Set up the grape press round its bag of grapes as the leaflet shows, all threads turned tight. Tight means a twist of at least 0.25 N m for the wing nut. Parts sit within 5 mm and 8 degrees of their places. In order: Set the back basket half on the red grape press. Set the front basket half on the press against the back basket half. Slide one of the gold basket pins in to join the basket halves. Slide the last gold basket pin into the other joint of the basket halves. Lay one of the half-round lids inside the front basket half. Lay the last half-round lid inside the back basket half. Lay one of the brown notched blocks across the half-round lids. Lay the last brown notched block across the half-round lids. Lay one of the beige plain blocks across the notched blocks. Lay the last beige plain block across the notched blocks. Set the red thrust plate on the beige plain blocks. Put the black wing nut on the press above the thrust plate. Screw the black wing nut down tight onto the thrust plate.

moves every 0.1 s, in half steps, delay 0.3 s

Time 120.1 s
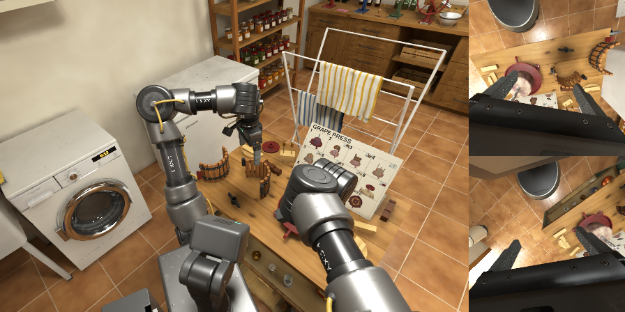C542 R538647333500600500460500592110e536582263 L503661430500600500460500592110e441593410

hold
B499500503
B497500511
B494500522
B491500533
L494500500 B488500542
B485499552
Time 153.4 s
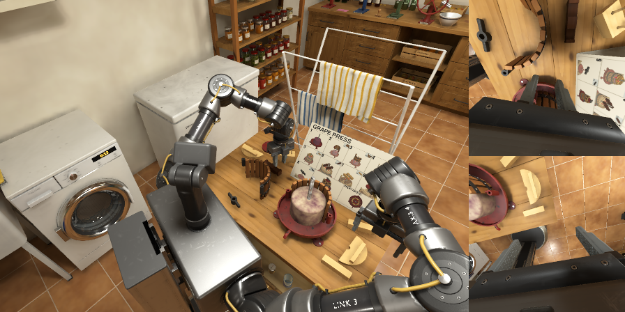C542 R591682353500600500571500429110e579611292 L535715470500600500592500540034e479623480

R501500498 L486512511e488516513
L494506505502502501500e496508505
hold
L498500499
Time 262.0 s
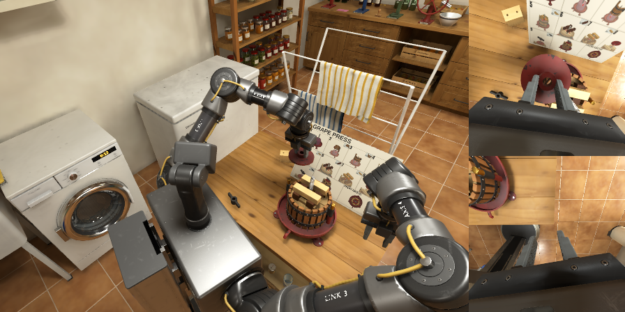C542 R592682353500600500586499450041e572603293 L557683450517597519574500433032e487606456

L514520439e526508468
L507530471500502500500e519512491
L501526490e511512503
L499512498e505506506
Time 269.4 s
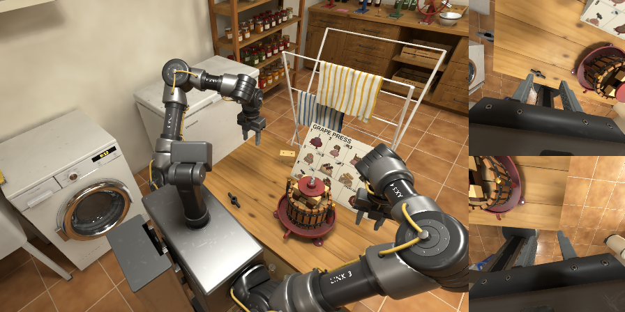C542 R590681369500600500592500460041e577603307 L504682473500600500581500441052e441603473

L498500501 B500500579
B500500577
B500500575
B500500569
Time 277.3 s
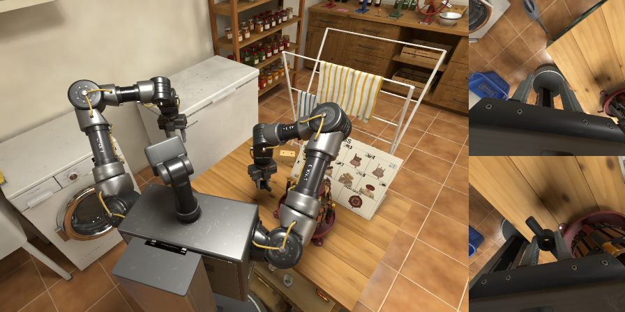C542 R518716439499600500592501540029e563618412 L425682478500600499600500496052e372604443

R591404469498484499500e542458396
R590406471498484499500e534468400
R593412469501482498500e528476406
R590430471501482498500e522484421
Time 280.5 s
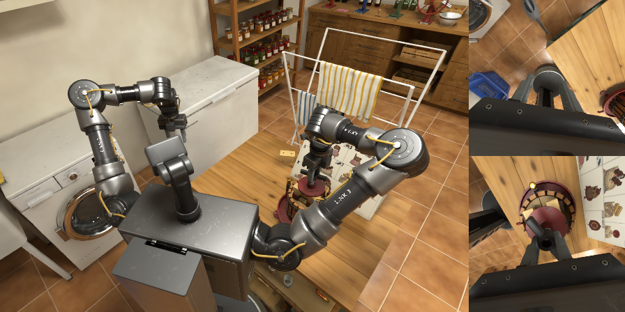C542 R563690424499600501576500565029e592609368 L425682478500600500600500496052e372603443

R498494499
hold
hold
hold
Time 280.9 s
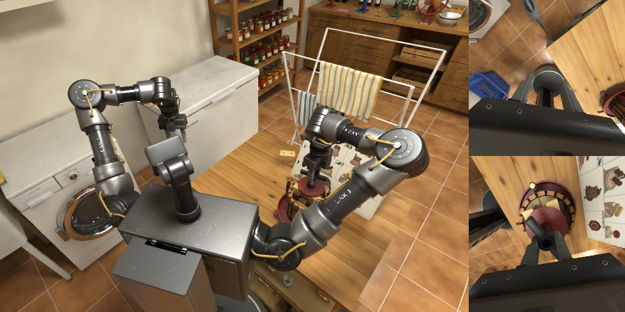C542 R563690424499600501576500565029e592609368 L425682478500600500600500496052e372603443

hold
R500496500
R500492500
R501490498
R501490498498500499500
R500492500
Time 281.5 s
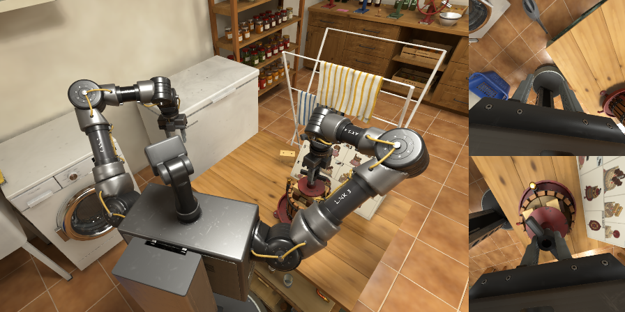C542 R563689424499600501576500565029e592609368 L425682478500600500600500496052e372603443

R498492499
R498496499
R500502500
R500508500
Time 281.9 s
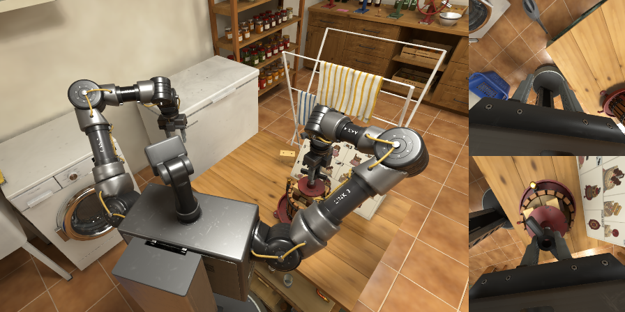C542 R563688424499600500576501565029e591608368 L425682478500600500600500496052e372603443

R500510500
R500510500
R501510498
R499508498
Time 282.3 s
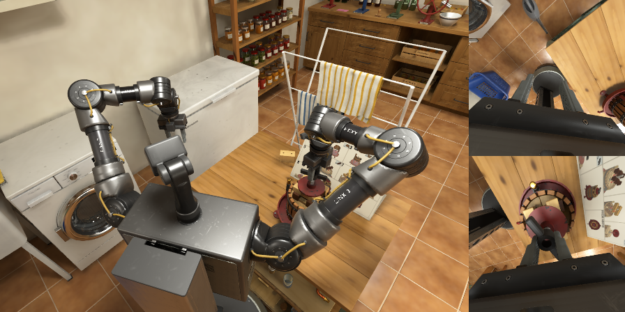C542 R563689424499600500576501565029e591609368 L425682478500600500600500496052e372603443

R498506499
R499504498
R498498499500500500500
hold
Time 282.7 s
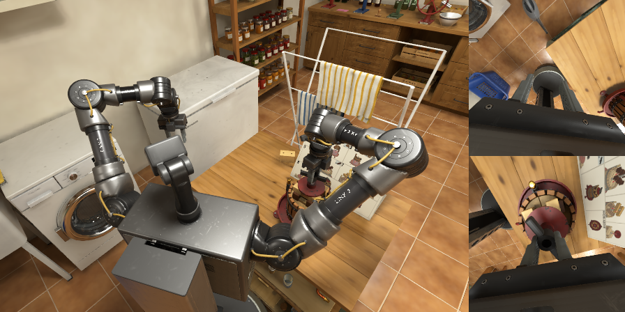C542 R563691424499600500576500565029e592610369 L425682478500600500600500496052e372603443

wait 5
R499498498500516500500
R499500498500536500500
R499500498500560500500
R498502499500582500500
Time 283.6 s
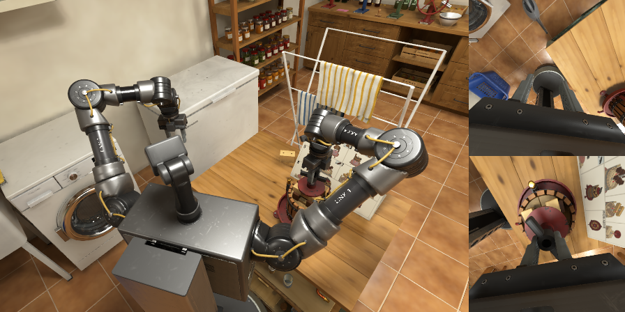C542 R563691424499600500577500564029e592610369 L425682478500600500600500496052e372603443

R498502499500592500500
R500500500500594500500
R500500500500596500500
R501500498499598502500
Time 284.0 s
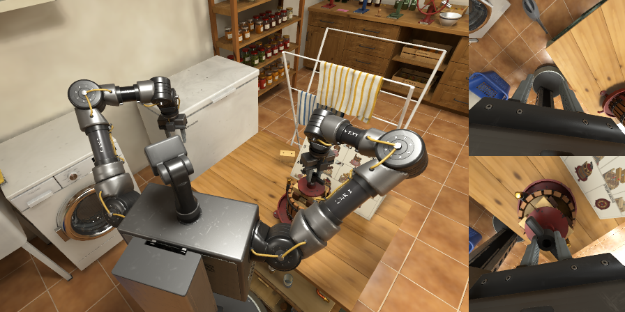C542 R563691424499600501598501521029e593611369 L425682478500600500600500496052e372603443

R501500498499594502500
R502500499498596501500
R502502499498596501500
R502500499499594502500
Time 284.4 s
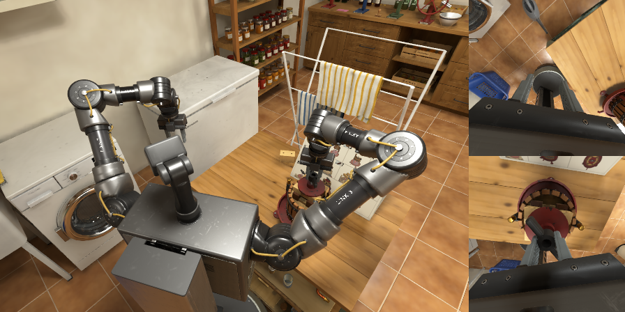C542 R563692424500600501588501453029e594613370 L425682478500600500600500496052e372603443

R502500499499580502500
R503502497499560502500
R503502497499536502500
hold
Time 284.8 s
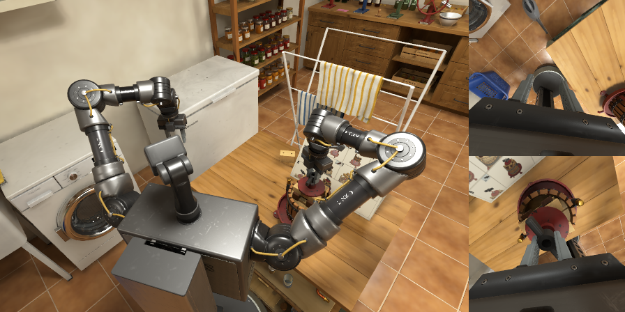C542 R562692424500600501534501406029e596615371 L424682478500600500600500496052e372603443

hold
R502498499500500500500
hold
hold
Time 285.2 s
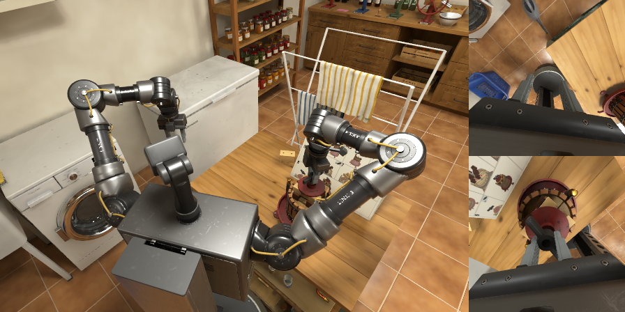C542 R562692424500600501518501402029e596616372 L425682478500600500600500496052e372603443

hold
R501498498500500500500
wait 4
R501498498500500500500
hold
hold
hold
R500500500500500500540
R500500500500500500540
R500500500500500500540
R500500500500500500540
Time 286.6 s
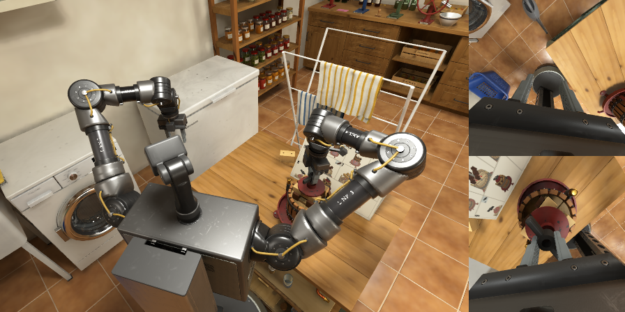C542 R562692424500600501517501402029e596616372 L425682478500600500600500496052e372603443

R500500500500500500540
R498500499500500500534
hold
hold
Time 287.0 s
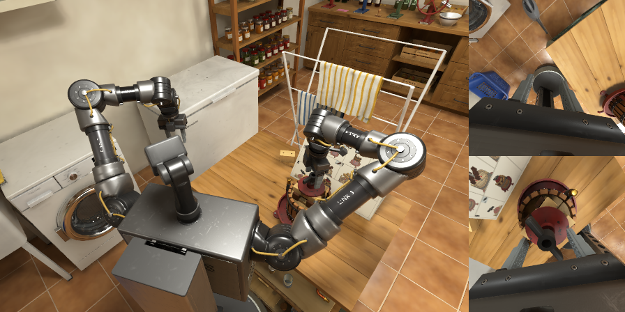C542 R562692424500600501517501402084e596616372 L425682478500600500600500496052e372603443

R499500504
R492502519498498499500e483486516
R481502528498494499500e470476524
R465502521500482500500e472478525
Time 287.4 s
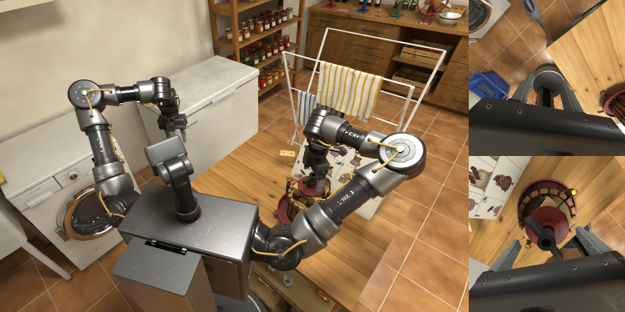C542 R562692425500600501517501402110e596616372 L425682478500600500600500496052e372603443

R450502508500470500500e477486522
R442504506499462502500e475488528
R439506515499456502500
R438508533500446500500
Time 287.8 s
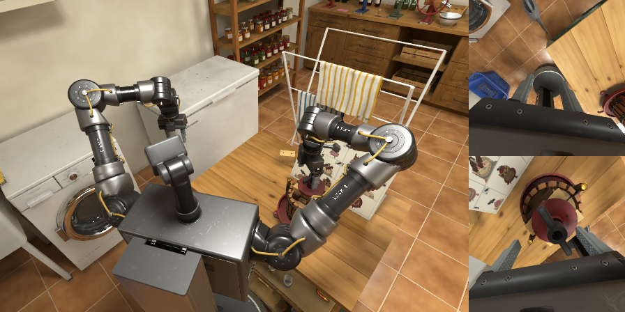C542 R557692429500600500526500403110e591612376 L425682478500600500600500496052e372603443

R446508547502438501500
R472508552501434502500
R501508544501434502500
R532510524500434500500
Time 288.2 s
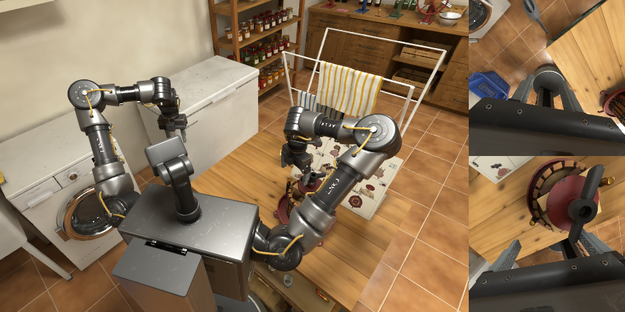C542 R544694433500600499558499419110e584610384 L425681478500600500600500496052e372603443

R552510501500434500500
R561508470500434500500
R562504446502440501500
R552500432502460501500
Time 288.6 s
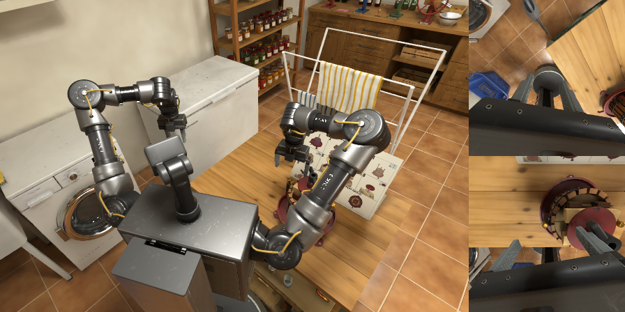C542 R548696440500600499592500461110e582611390 L425682478500600500600500496052e372603443

R535500425500482500500
R508500423
R480500429e516496455
R455498443e497486476
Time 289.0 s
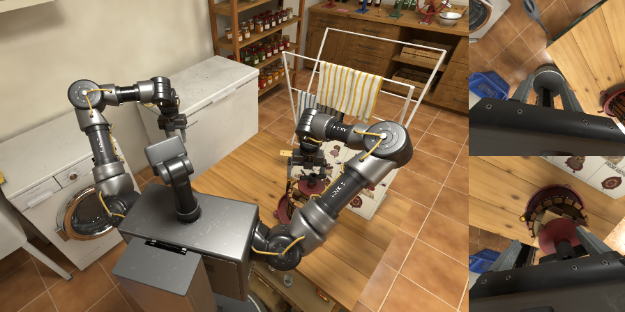C542 R558696427500600500600500490110e592613376 L425682478500600500600500496052e372603443

R437498460e482480503
R426498488e468476530
R426500515e458476550
R437500544e454484561
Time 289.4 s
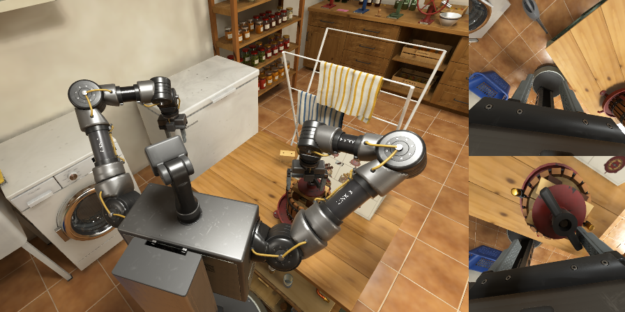C542 R552696416500600500600500490110e594612370 L425682478500600500600500496052e372604443

R456498562e457492560
R484500573e469500549
R512500572e483506537
R540500560e499512518
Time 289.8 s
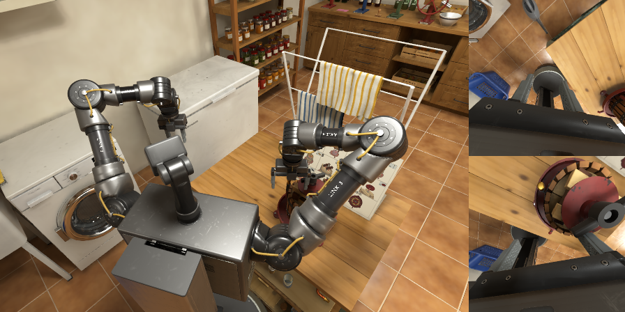C542 R538696422500600499600500490110e583607382 L425682478500600500600500496052e372603443

R560502543e515512500
R572502517
R574500491
R567500464
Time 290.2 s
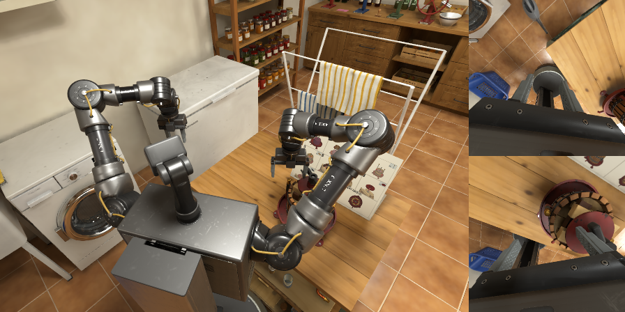C542 R544696435499600499600500490110e582609387 L425682478500600500600500496052e372604443

R547500441
R522500427
R495498425e521498446
R468498434e505490464
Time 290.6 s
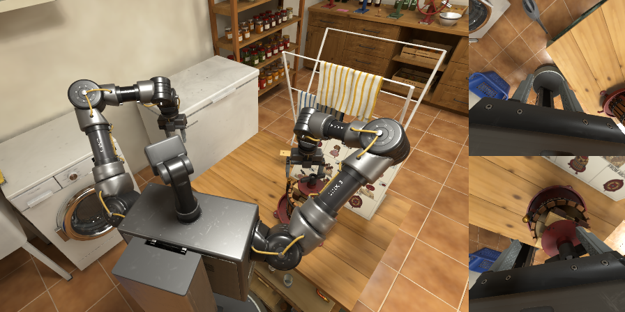C542 R557697431499600500600501490110e588611381 L425682478500600499600500496052e372603443

R446498450e491484489
R430498477e474478517
R426498503e461476540
R430500531e454480557
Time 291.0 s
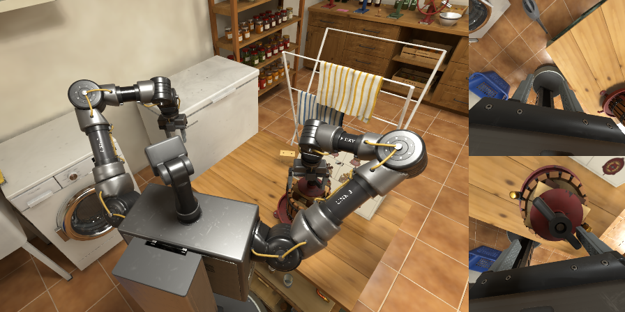C542 R554697417500600500600500490110e593612370 L425682478500600500600500496052e372604443

R445500552e454486561
R469500568e462496557
R498500575e476504545
R527500569e491510529
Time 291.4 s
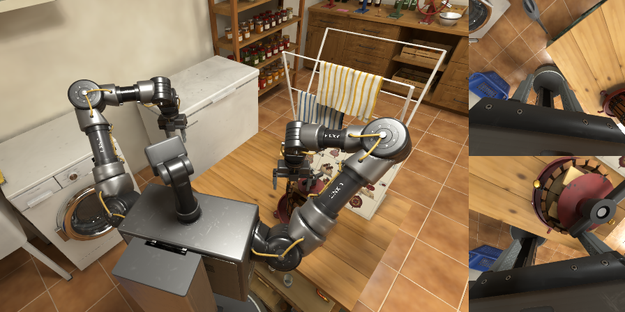C542 R540696419500600500600500490110e586607377 L425682478500600500600500496052e372603443

R550500555e507512512
R568500531e522514490
R574502503e531512472
R570500475
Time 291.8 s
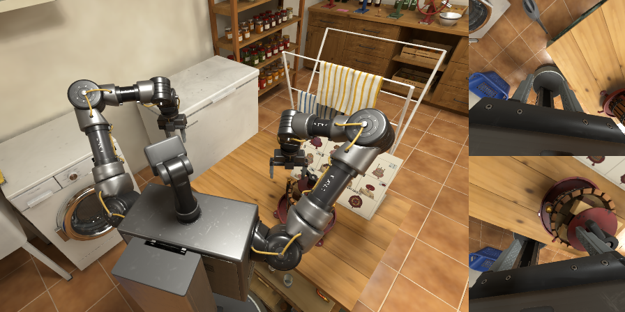C542 R541696433500600499600500490110e580607387 L425682478500600500600500496052e372603443

R558500453
R537500434
R510500426
R480498429
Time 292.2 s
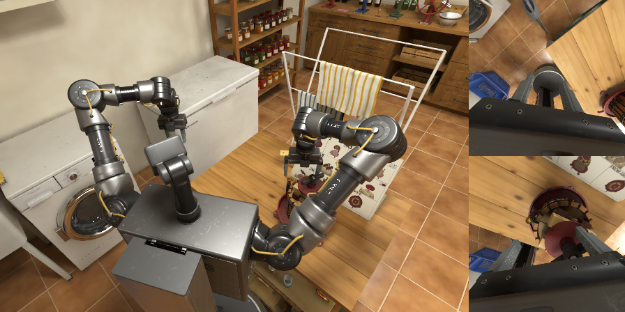C542 R555696433499600500600501490110e586610382 L425682478500600500600500496052e372603443

R455498441
R436498464
R427498484498494499500
R426500503498474501500
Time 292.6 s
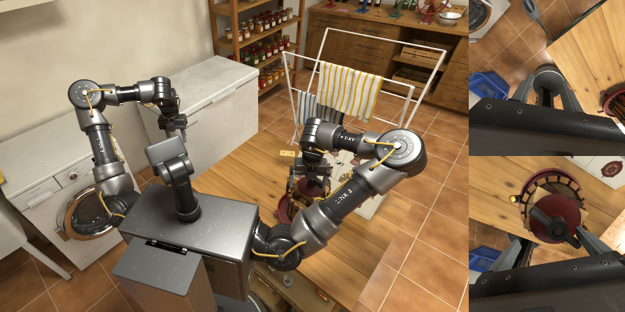C542 R555696418500600500600500491110e593611370 L425682478500600500600500496052e372603443

R438500519499456502500
R463500533499442502500
R492500539499436502500e483500528
R524500539499434502500e501506511
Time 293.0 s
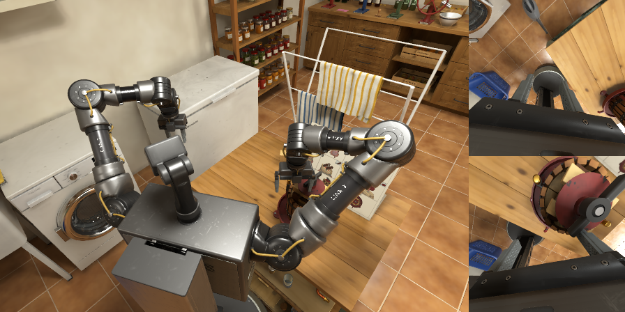C542 R541696416500600499600500503110e588608375 L425682478500600500600500496052e372603443

R553500531502434501500e517512491
R577500515502434501500e534518469
R594500493502434501500e547522449
R596500464500434500500e552524430
